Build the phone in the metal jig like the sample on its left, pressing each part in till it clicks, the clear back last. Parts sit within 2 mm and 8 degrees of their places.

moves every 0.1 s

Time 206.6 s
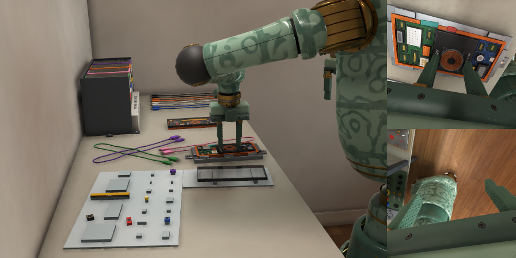C518 R613606644500600498576501565110e681532660 L519627588500600501599500510040e495553522

L500500500500500500460
hold
hold
L500501500
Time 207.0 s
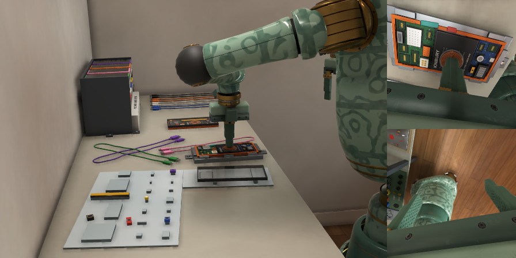C518 R613606644500600498576501565110e681532660 L518627589500600500599500510000e495553522

L500503499
L501505499
L500507500
L500508500
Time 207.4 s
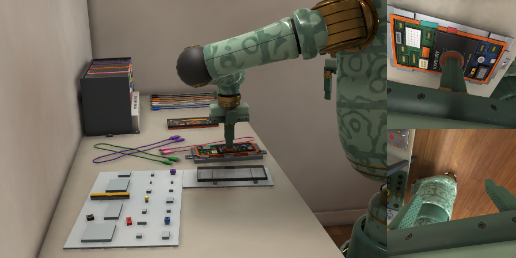C518 R613605644500600499576501565110e681531660 L518628588499600501599500510000e496554522

L500510500
L500511499499500500500
hold
hold
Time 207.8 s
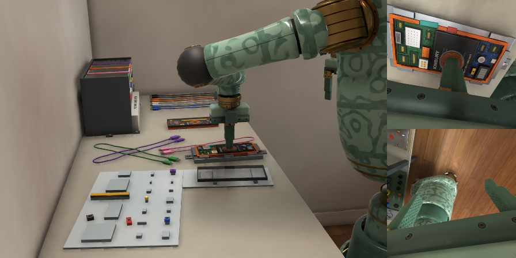C518 R613606644500600499576501565110e681532660 L518628588499600500599501510000e496554522

L500504500
L500499500
L501494500
L499489498
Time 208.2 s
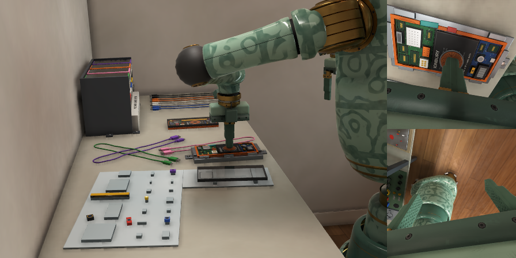C518 R613606644500600498576501565110e681532660 L519627588499600500599501510000e495553522

L489488489
L476489479500501500540
L467489471500502500540
L461489466500501500540
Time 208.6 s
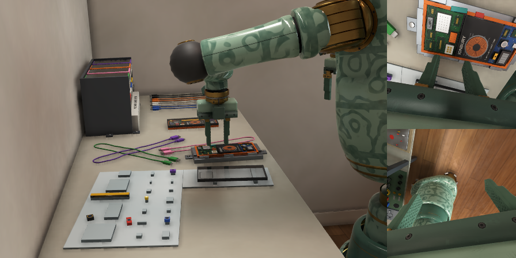C518 R613606644500600498576501565110e681532660 L507622578499600500600501509051e493549512

L460491463500501500540
L460492463500502500540
L459494463500502500531
L459495464
